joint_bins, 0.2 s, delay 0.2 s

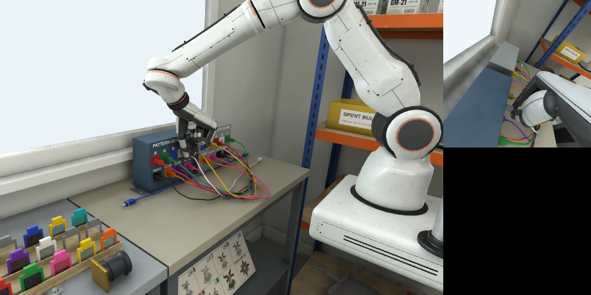R joints -25 34 90 -61 93 115, 625 111 118, 13 -2 -99, -20 -98 -1, 0, tips 18 56 177, 23 77 179, 9 64 89, -14 61 80, -31 60 72. Torso joints 486. Base. Camera 6 783 427, 56 -77 -30, -79 -60 6

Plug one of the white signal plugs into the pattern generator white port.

129 132 122 128 134 127 0 128 129 128 128 127 128 128 128 128 128 128 128 128 128 128 128 128 128 128
